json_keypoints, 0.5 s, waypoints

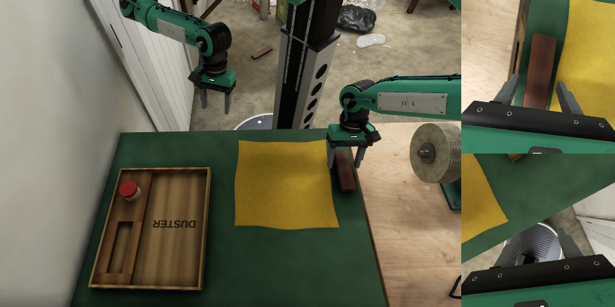R 347 36 107, 21 12 -97, 50 -87 0, 65. L 175 408 30, 27 30 -91, 75 -67 0, 66. Base. Camera 629 514 732, -28 -43 -86, -76 64 -7
{"right": {"points": [321.0, 21.9, 223.0, 325.6, 73.2, 106.6, 367.8, -0.5, 106.7]}, "left": {"points": [142.5, 371.7, 139.8, 207.6, 379.4, 30.4, 143.1, 437.0, 30.2]}, "base": [0.0, 0.0, 0.000]}

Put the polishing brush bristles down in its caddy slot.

{"right": {"points": [321.0, 22.1, 222.9, 325.7, 73.4, 106.5, 367.8, -0.3, 106.7]}, "left": {"points": [142.4, 371.1, 139.8, 183.7, 400.8, 30.5, 166.9, 415.8, 30.5]}}
